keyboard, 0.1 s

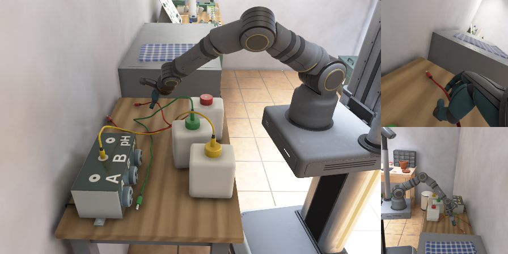R -145 555 946, -40 91 -7, 1 8 100, 10, tips 15 23 90, 14 56 91, 5 37 62. Base. Camera 591, 0 57 82, 100 -1 0

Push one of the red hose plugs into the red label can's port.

> a7 s1 e1 j1
